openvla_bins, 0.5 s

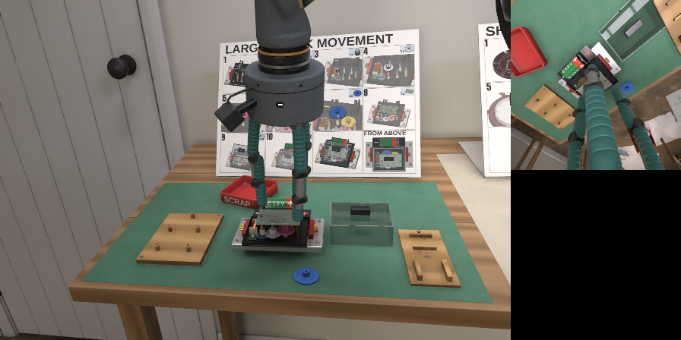R 47 41 605, 6 85 52, 98 4 -18, 60. Base. Camera 1168, -9 -91 -41

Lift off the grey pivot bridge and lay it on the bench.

115 143 134 109 133 120 119 128 128 128
